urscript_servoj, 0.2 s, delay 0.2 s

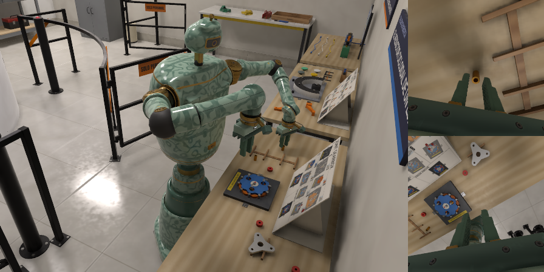R joints 115 42 -90 104 -114 122 27, 440 -185 344, 0 0 -100, -9 -100 0, 22. L joints 78 78 -104 117 -130 77 3, 344 389 40, 0 0 -100, -31 -95 -1, 26. Torso joints 382. Base. Camera 877 -963 968, -53 65 -54, 76 65 4
servoj([2.0088, 0.7276, -1.5737, 1.8158, -1.9977, 2.1352, 0.4653]) # right
rq_move(204) # right
servoj([1.3637, 1.3689, -1.8120, 2.0382, -2.2674, 1.3371, 0.0606]) # left
rq_move(196) # left
set_torso([0.382])
set_base([0.000, 0.000, 0.0000])

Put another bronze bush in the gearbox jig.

servoj([2.0107, 0.7271, -1.5738, 1.8144, -1.9973, 2.1368, 0.4638]) # right
servoj([1.4385, 1.3594, -1.9091, 2.0314, -2.2550, 1.3001, 0.0828]) # left
set_base([0.000, 0.000, -0.0001])
